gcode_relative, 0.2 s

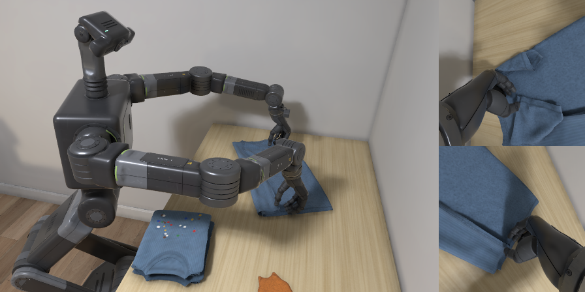R 581 -137 32, -46 -1 -89, 89 2 -46, 23, tips 15 28 125, 21 66 125, 4 66 125, -12 66 122, -28 68 109. L 646 225 38, -43 -8 -90, -89 -16 43, 23, tips 15 -28 124, 21 -66 126, 4 -66 125, -12 -66 122, -27 -68 110. Base. Camera 278 -937 791, 10 84 -54, 99 -12 -1

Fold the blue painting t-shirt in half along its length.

T1 G91 G1 X17.7 Y-1.3 Z8.6 A-0.3 B-4.4 C0.0 S23.2
T2 G91 G1 X6.4 Y-5.6 Z10.0 A0.2 B-4.0 C-1.2 S23.6
